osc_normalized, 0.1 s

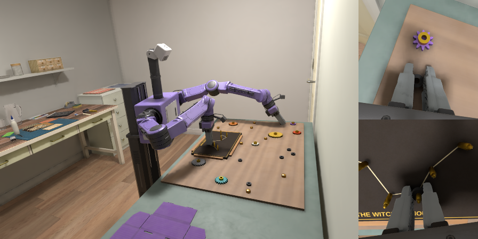R 396 -182 840, 0 0 -100, 0 -100 0, 17. L 789 170 827, 57 -1 -82, -1 -100 0, 17. Base. Camera 650 -1317 1356, -32 89 -31, 95 31 -11

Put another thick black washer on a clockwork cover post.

[0.001, 0.000, -0.008, 0.000, 0.000, 0.000, 0.32, 0.000, 0.000, 0.000, 0.000, 0.000, 0.000, 1.00, 0.000, 0.000, 0.000]
